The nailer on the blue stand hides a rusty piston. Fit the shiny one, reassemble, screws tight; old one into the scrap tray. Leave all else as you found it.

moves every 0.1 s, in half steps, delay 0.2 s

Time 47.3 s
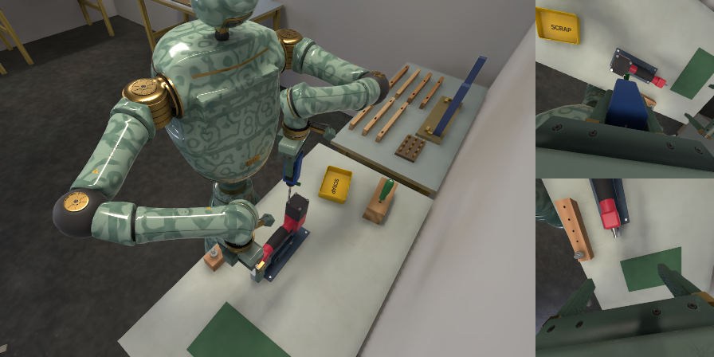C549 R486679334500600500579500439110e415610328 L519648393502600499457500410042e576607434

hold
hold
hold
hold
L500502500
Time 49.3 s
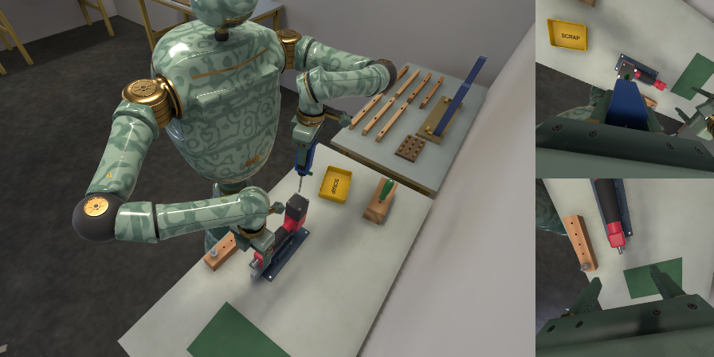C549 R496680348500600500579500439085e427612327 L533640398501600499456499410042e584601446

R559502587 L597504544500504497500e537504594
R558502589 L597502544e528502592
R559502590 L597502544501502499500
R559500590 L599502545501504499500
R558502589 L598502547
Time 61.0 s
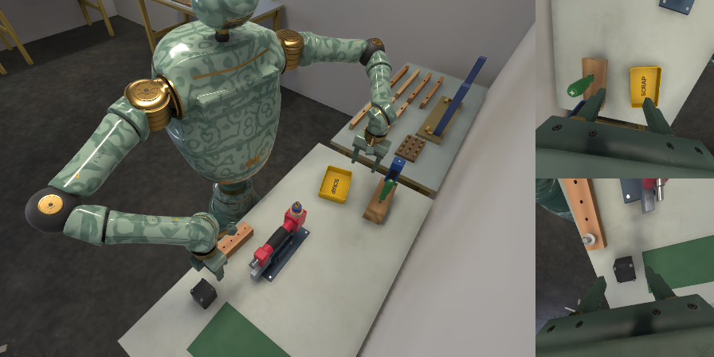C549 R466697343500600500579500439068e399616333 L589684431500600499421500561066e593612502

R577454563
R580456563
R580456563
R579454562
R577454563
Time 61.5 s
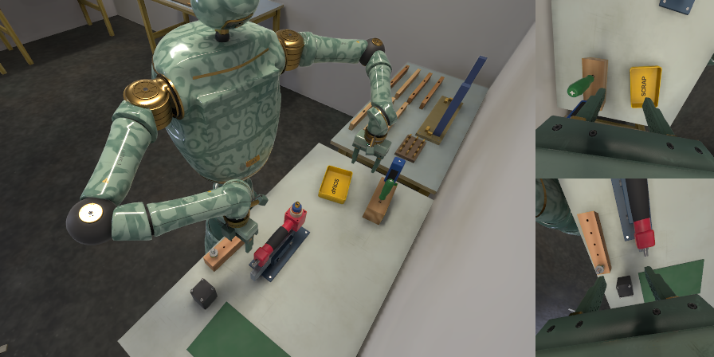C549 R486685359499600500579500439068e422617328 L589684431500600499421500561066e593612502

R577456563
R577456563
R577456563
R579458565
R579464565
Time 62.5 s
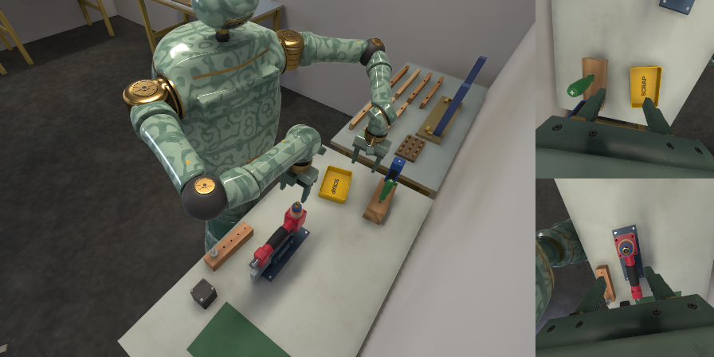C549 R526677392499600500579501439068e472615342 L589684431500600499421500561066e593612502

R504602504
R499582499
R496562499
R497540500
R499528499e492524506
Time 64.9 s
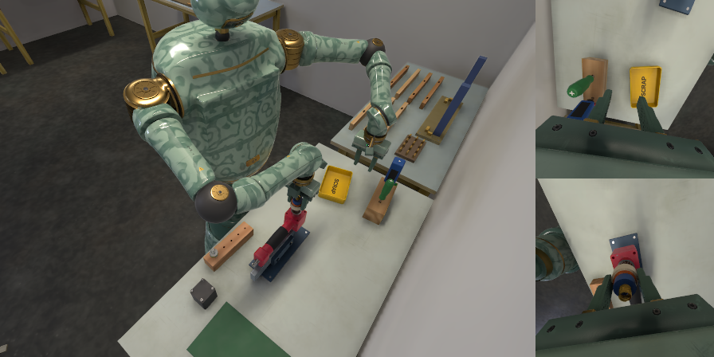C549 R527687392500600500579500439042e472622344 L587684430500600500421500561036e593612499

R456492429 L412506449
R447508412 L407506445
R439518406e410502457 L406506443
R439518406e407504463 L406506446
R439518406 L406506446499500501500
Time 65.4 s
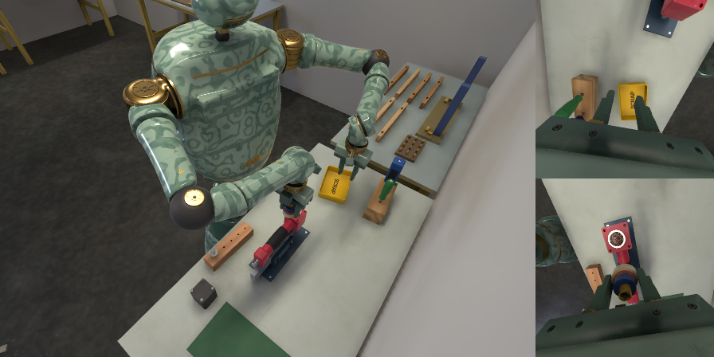C549 R517684376500600500579500439042e455619334 L567685418501600500421500561036e594617481

R441518407 L406506446
R441518407 L408506444
R439520406 L408508447
R441518404500500500500 L412508448
R441518407 L419506452
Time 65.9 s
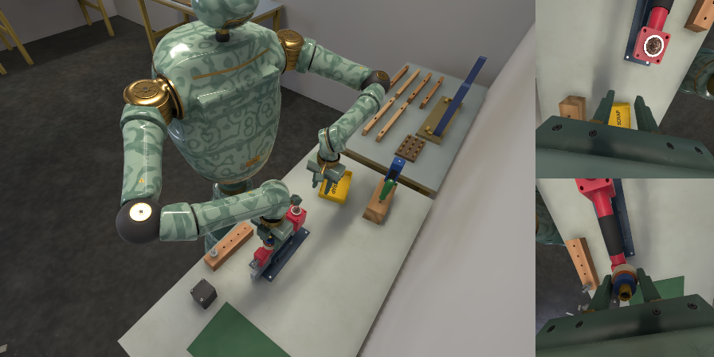C549 R502689351500600500579500439042e433618328 L543687403500600500421500561036e587623457

R445522414 L438502464
R450526424 L459502477
R461526439 L480502490
R469526451 L494500498
R475528459
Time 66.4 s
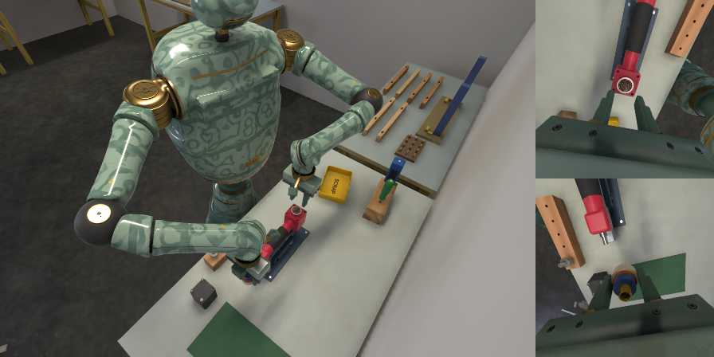C549 R488695329500600501579500439042e418617328 L527689394500600500421500561036e579625443

R478526464
R480526471
R483526477
R485528478
R488528481
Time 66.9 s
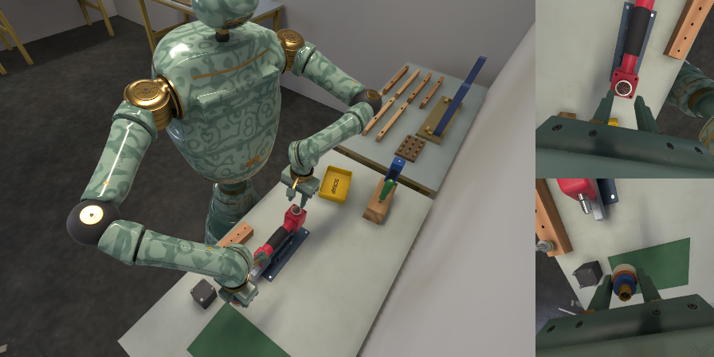C549 R482702319500600500579500439042e416620329 L526689394500600499421500561036e579625443

R489526482
R489526485
R491526486
R494526489
R492528491
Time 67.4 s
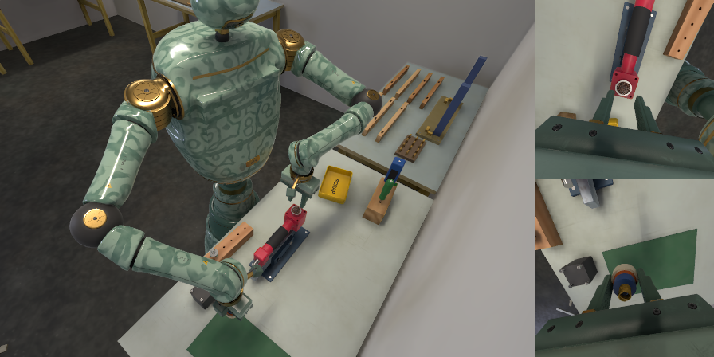C549 R479709314500600500579500439042e416623330 L527689394500600499421500561036e579625443

R492528491
R494526492
R495526493
R496526496
R496526496
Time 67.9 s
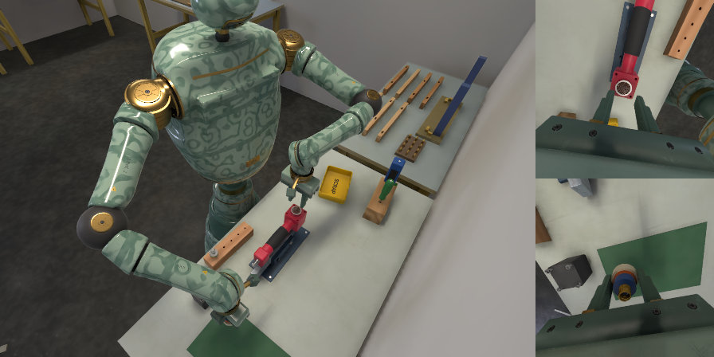C549 R478717311500600500579500439042e417627330 L527689394500600499421500561036e579625443

R496526496
R497528497
R497528497
R497526497
R499526499
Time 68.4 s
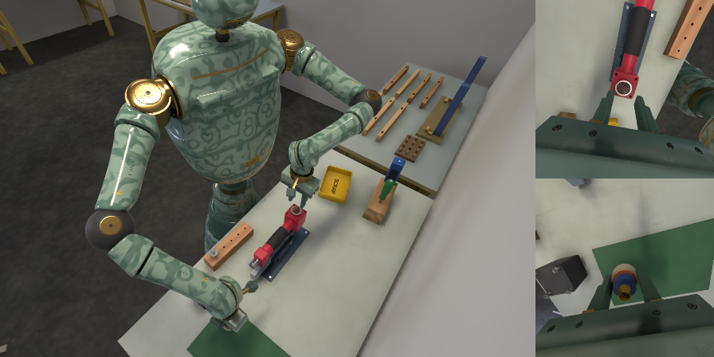C549 R477724310500600501579501439042e420631332 L527689394500600499421500561036e579625443

R500526500
R500526500
R500526500
R500524500
R500522500
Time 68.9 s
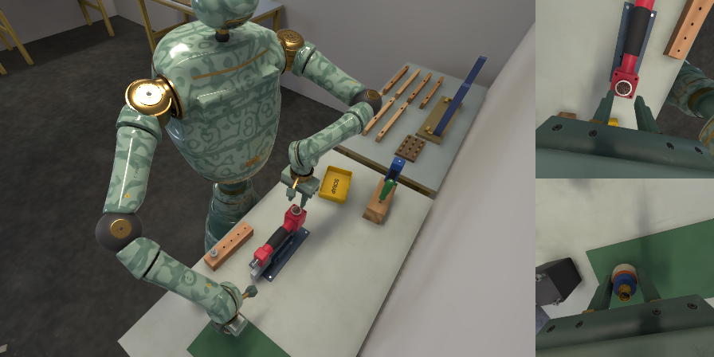C549 R476732310500600501579501439042e422635333 L527689394500600499421500561036e579625443

R499520501
R499516501
R500510500
R500504500500500500522
hold
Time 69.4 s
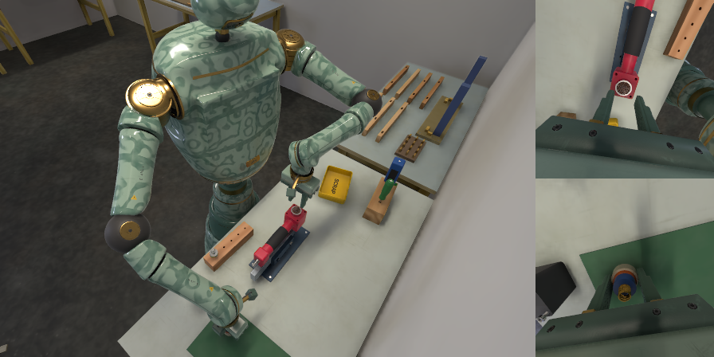C549 R476737310500600500579500439042e424638334 L527689394500600499421500561036e579625443

hold
hold
hold
hold
hold
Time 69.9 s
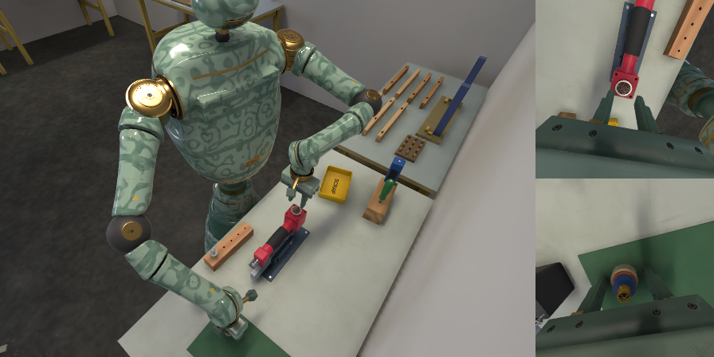C549 R477737309500600500579500439064e425638334 L527689394500600499421500561036e579625443

hold
L501500501
hold
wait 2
R499482501 L500514500501500501496
R499462501 L501528499
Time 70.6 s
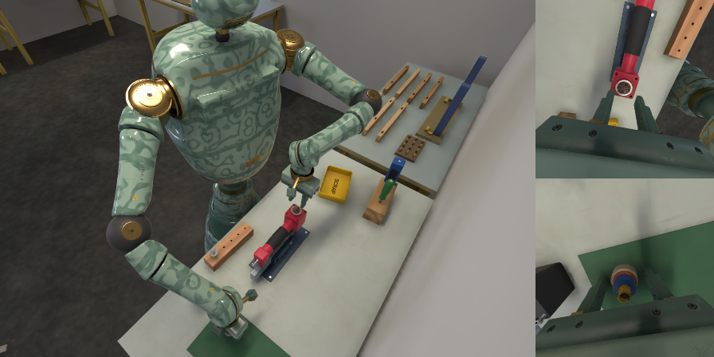C549 R477737309500600500579500439064e425638334 L527689394500600499421500561036e579625443

R500436500 L501536499
R501418501 L501536499
R499404510 L500530500
R494404522500500500472 L499522501
R484418545 L499510501
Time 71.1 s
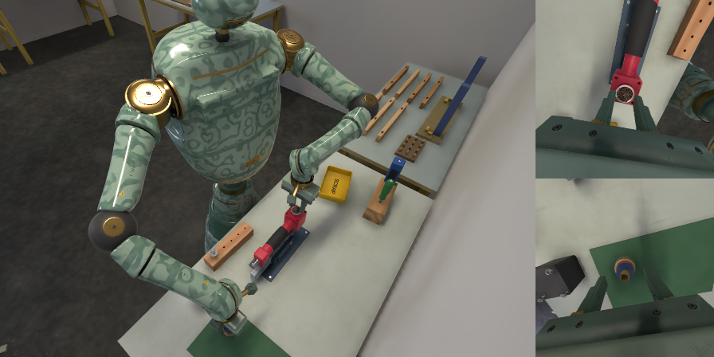C549 R476720310500600500579500439064e417628331 L527697393499600500421499561032e578630444

R476440569 L499504501500500500468
R468466590
R467488597
R466502601
R466506601
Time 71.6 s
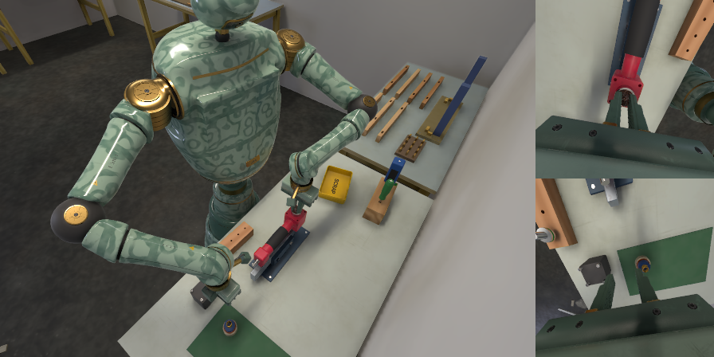C549 R470707328500600499579499439036e404620331 L527699393500600500421499561012e577631444

R465508600
R466506598
R467506594501498501500
R471506587
R477504565
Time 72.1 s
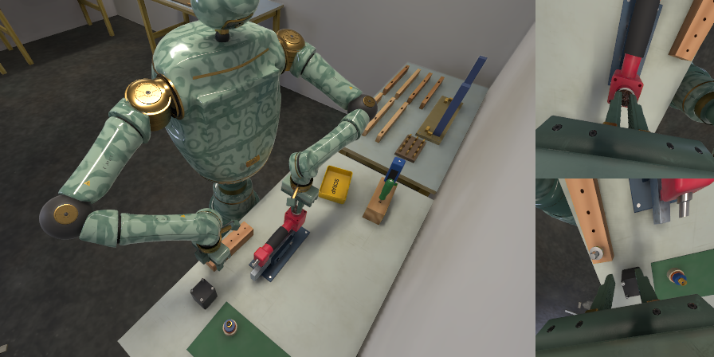C549 R461709356500600500580500440036e398623334 L527699393500600500421499561012e577631444

R484502545
R493500523
hold
hold
hold
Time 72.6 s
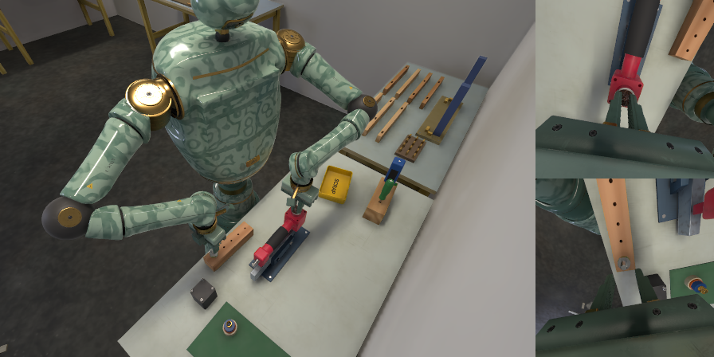C549 R458709364500600501580500440036e398625335 L527699393500600500421499561012e577631444

L499496501
L500492500
L500486500499500499500
L499484501
L499484501
L500484500
L500484500
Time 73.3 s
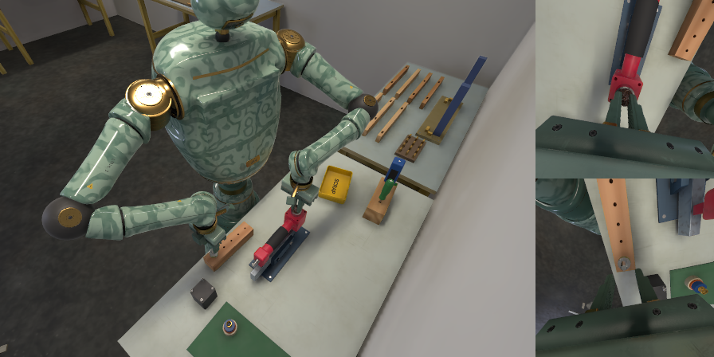C549 R458709364500600501580500440036e398625335 L527697393500600499421501561012e578629444

L499484501
L499486501
L500488500
L500488500
hold
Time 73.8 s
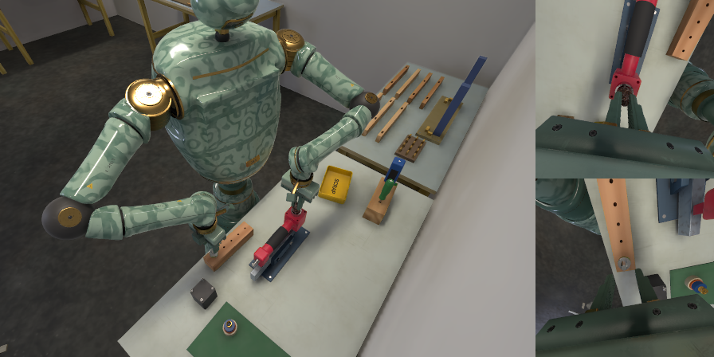C549 R458709364500600501580500440036e398625335 L527693393500600499421500561012e578627443

hold
hold
R500514503500500500496 L501480501
R502530504500502500500 L501458501
R502542504 L499430501
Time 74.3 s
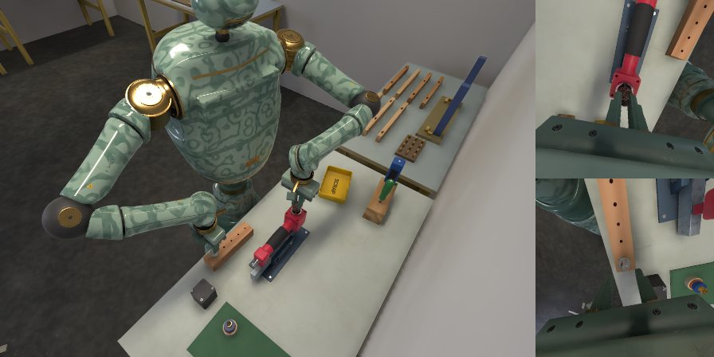C549 R458710364500600501580500440036e398626335 L527692393500600500421500561012e579626443

R500542503 L503416505499500501500
R500534503 L519426527492498506500
R501522501 L538454550482494511500
R500512503 L552494568477492514500
R500502503499500499468 L558528573475492516500
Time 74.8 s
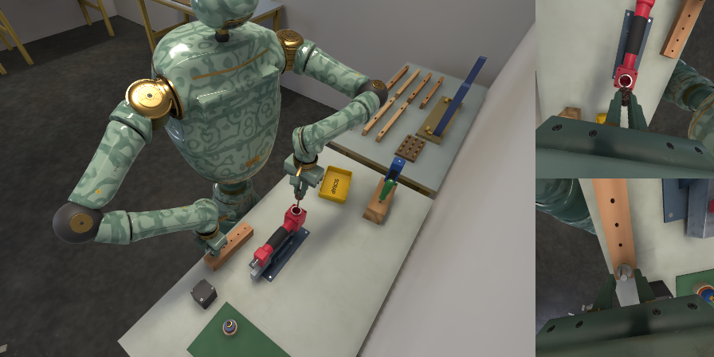C549 R458719364500600501579501439032e401631336 L530675396498600495420501560012e586618452

L558544576473494516500
L557544575473494516500
R500500500 L558544576474492514500
L560542574474492514500
L560542574473492516500
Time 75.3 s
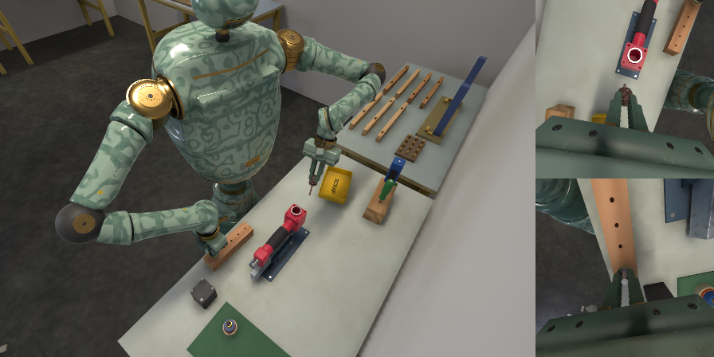C549 R459720364501600500579500439012e401631336 L544682415485594471416503554012e591624496

L560542574473492516500
L560542577473492516500
L558538573473494516500
L550532561478494513500
L541524544482494508500
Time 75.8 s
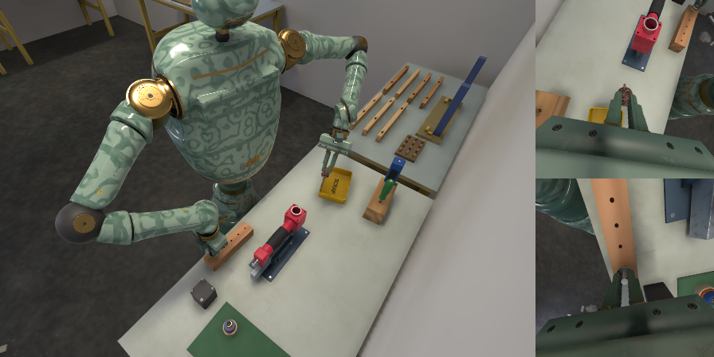C549 R459720364501600500579500439012e401631336 L559693435475582449412502547012e581614528

L532522539485496508500
L532522539485496508500
L532524542486496509500
L534524543485496508500
L532524542484496509500
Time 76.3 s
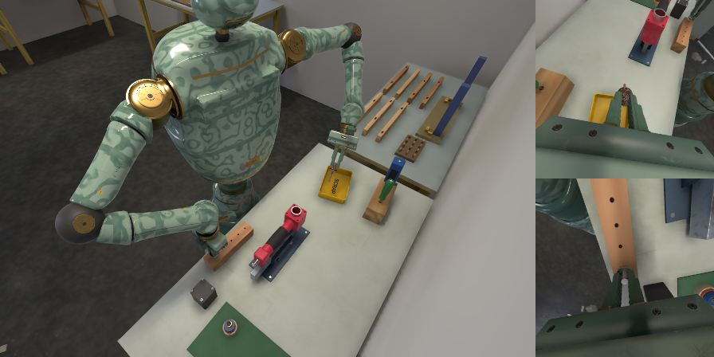C549 R459720364501600500579500439012e401631336 L569700447471570435409501543012e578610533

L534536541482496508500
L533556538482496508500
L524560527488496505500
L512550513
L502530504
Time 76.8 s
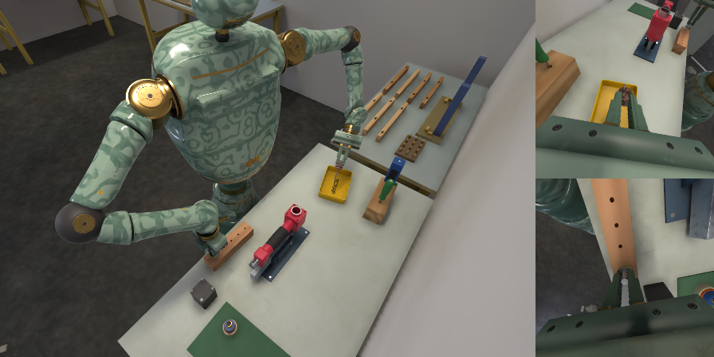C549 R459720364501600500579500439012e401631336 L579712458468557424408500538012e579617531

L497512500
hold
hold
R500482500 L500518500
R500460500 L500538500
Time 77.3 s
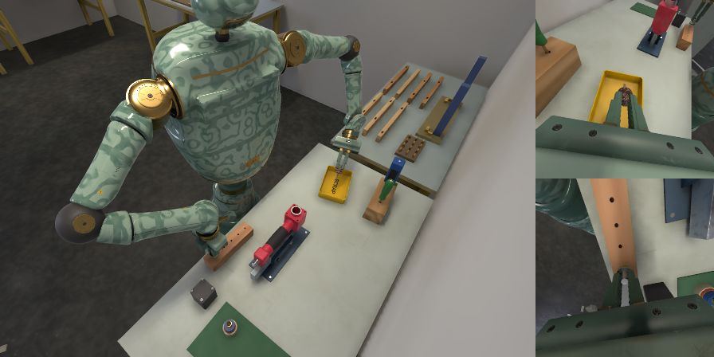C549 R459720364501600500579500439012e401631336 L579716459469557424408500538012e579620529

R503432500 L500552500
R510414504 L500556500
R539418516e534474480 L500546500
R570434530 L500530500
R589448536 L503514500
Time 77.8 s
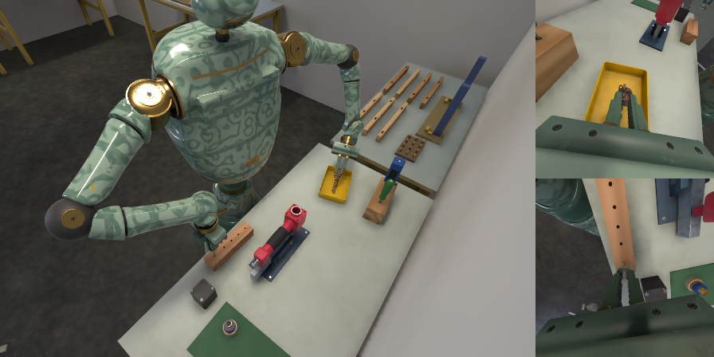C549 R460705365501600500579499439012e401624334 L579727458469557424408500538012e579631524

R596454540 L501508501503500500522
R597456538
R597458538
R596458540
R595456541
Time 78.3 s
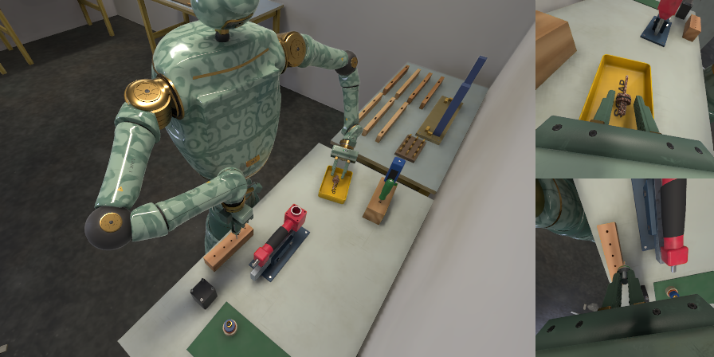C549 R483692374500600500579500439012e430626330 L579730458468557424408500538034e579632523

R596456540
R596456540
R593458540
R593458540
R590462537
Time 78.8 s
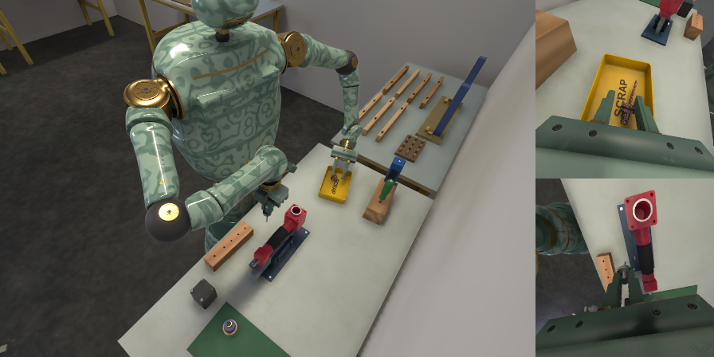C549 R508681385500600500579500439012e458622335 L579730458469557424408500538034e579632524

R583470533501498499500
R557494524e546502533
R529518512e521518521
R509520502
hold
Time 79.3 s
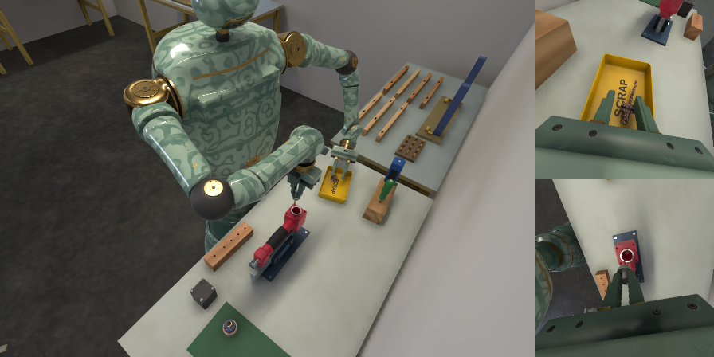C549 R527676393500600500580501440012e473620344 L579730459469557424408500538034e579632523

hold
hold
R500516500499502501500 L500480500
R500534497 L500458500
R500550497 L503430500
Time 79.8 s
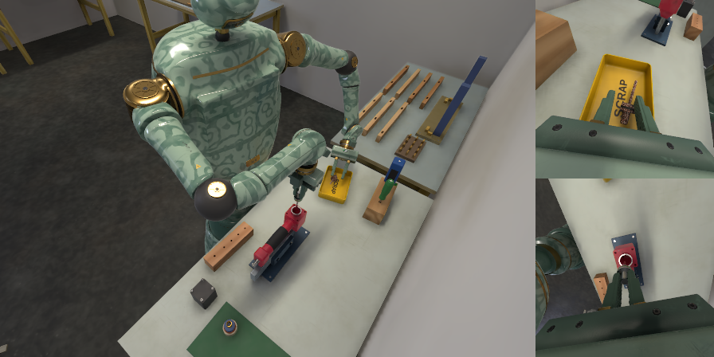C549 R528678393500600500580500440012e474621345 L579730458469557424408500538034e579631524

R500556497 L505412497500500500536
R500550500 L516402491504494501500
R499540501 L526406486507488504500
R499522501 L536422484517476507500
L539440484526464510500
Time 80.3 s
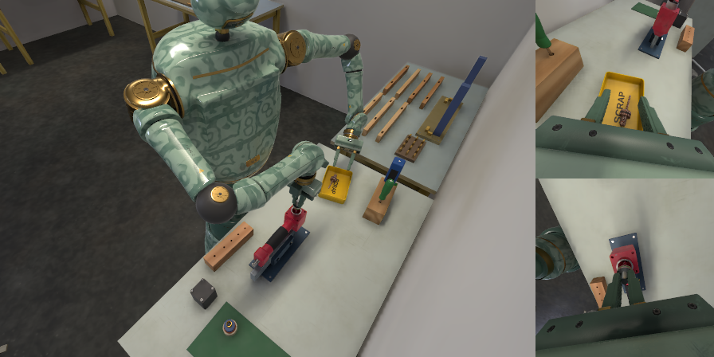C549 R528691393499600500579500439012e473628347 L582707457472560425406498534070e579613532

R499500499 L540450482529460510500
L541456481526462510500
L541462481526464510500
L543462479528464511500
L546462479528462511500
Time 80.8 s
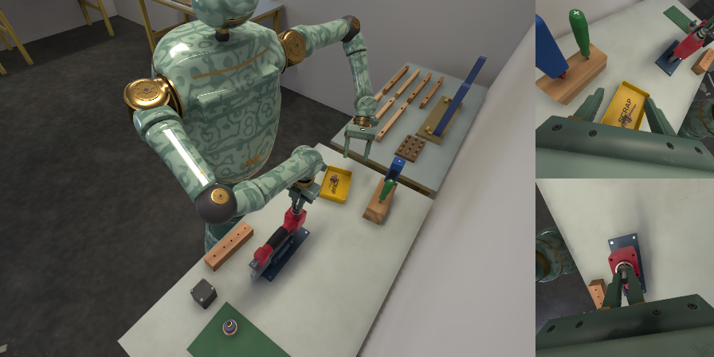C549 R528692392500600500579500439012e473629347 L592695453487574434401487505070e577604536

L548460479530458511500
L554458478533454511500
L561452477538450512500
L564448476540448512500
L564446476540446512500e539548433
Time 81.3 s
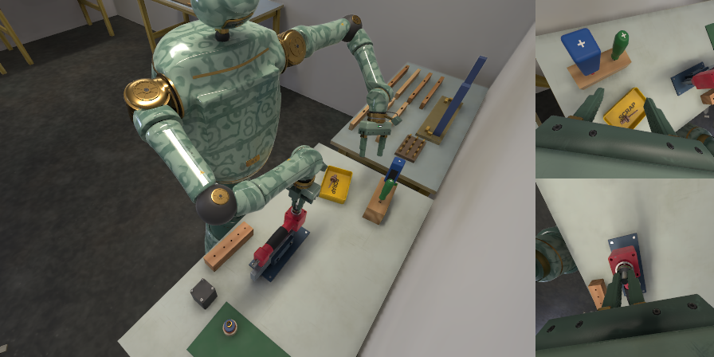C549 R528692393500600500579500439012e473629347 L604685447499589454408481465070e580607532

L561448477540446512500
L555452477539450510500
L546476479536454511500
L536500484529462510500
L522522490519478506500
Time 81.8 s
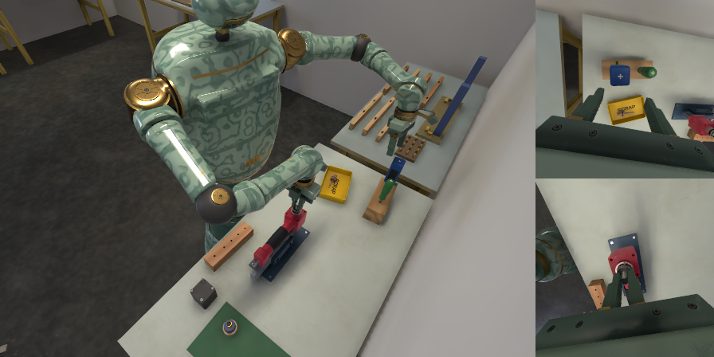C549 R528692392500600500579500439012e473629347 L620672441503599488436493424070e589617511

L510532495
L503524500
R499498501
hold
hold
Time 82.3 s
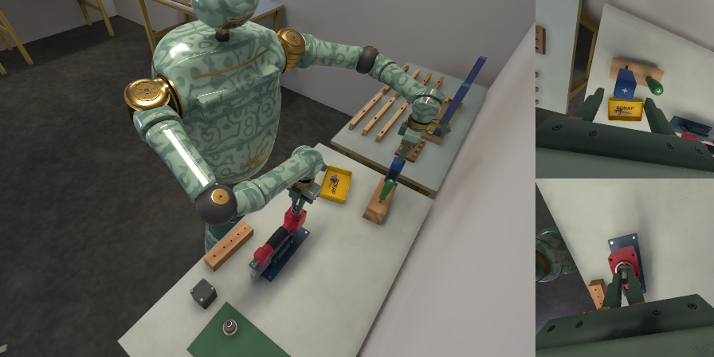C549 R528692393500600500579500439012e473629347 L624677439500600500447500415070e591619503

hold
R499502501 L499500501
R499504501
R499508501
R500510500
R500512500
R499512499
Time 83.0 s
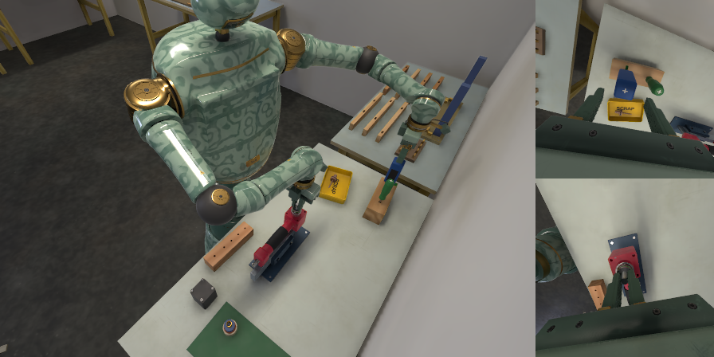C549 R528694393500600500579500439012e473630347 L624677439500600500447500415070e591619503

R499512499
R500514500
R500516500
R500516500
R497516500
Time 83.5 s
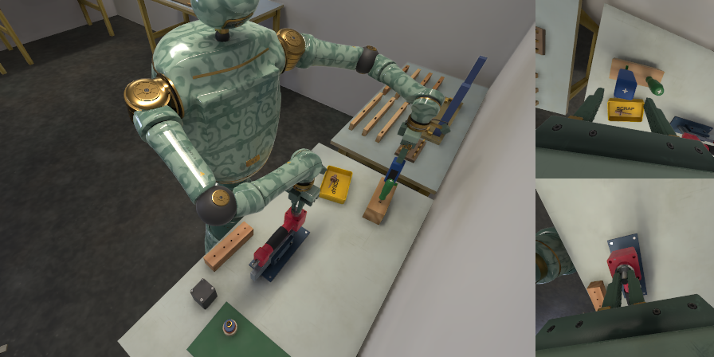C549 R528697393500600500579500439012e472631348 L624677439500600500447500415070e591619503

R497516500
R499520499
R500500500
hold
hold
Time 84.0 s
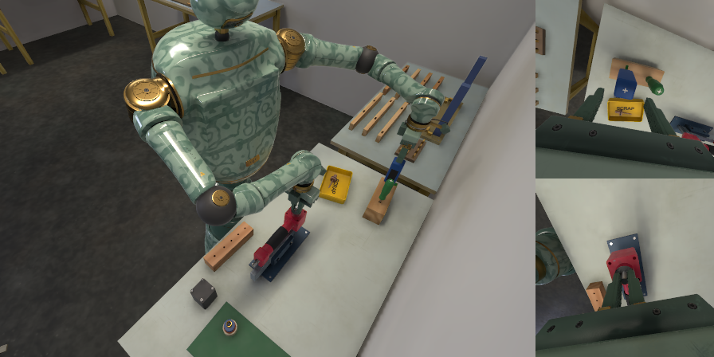C549 R528697393500600500579500439012e472631348 L624677439500600500447500415070e591619503

hold
hold
hold
R500500500500500500518 L500514500500500500494
L499530499
